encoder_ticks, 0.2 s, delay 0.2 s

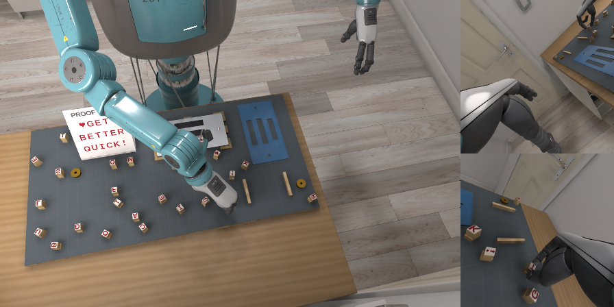R joints 68 -2 -65 48 47 -50 6, 625 44 45, 0 0 -100, 78 63 0, 4, tips 15 33 125, 16 60 126, 6 44 74. L joints -23 40 56 131 65 -87 -4, 311 482 171, 0 0 -100, -100 0 0, 96, tips 15 12 123, 21 -106 124, 4 -106 125. Torso joints 295. Base. Camera 868 -30 876, -41 14 -90, 22 97 5
2819,2030,1312,2589,2586,1480,2113,4,15,33,125,16,60,126,6,44,74,1785,2503,2691,3534,2789,1055,2005,96,15,12,123,21,-106,124,4,-106,125,295,0,0,2048

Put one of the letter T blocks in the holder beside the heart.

2825,2038,1316,2613,2584,1460,2124,0,16,45,121,18,48,121,6,44,69,1785,2503,2691,3534,2789,1055,2005,96,15,12,123,21,-106,124,4,-106,125,295,0,0,2048
